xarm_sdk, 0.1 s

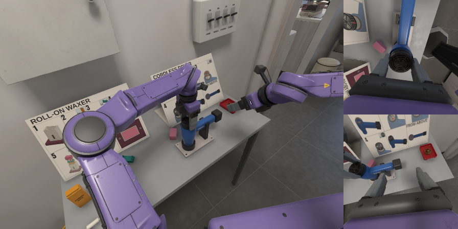R 505 -90 236, 65 23 -72, 34 -94 0, 80. L 514 115 173, 0 0 -100, -93 -36 0, 58. Base. Camera 58 213 640, 74 -5 -67, -15 -99 -8
right.set_servo_cartesian([504.8, -90.3, 235.7, -180.0, -43.9, 19.6])
right.set_gripper_position(728)
left.set_servo_cartesian([513.9, 114.8, 172.6, -179.9, 0.1, -68.8])
left.set_gripper_position(525)
base.move(0.0, 0.0, 0.0)

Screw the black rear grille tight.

right.set_servo_cartesian([504.8, -90.4, 235.7, -180.0, -43.9, 19.6])
left.set_servo_cartesian([513.8, 114.6, 172.6, -179.9, 0.1, -81.8])
left.set_gripper_position(435)
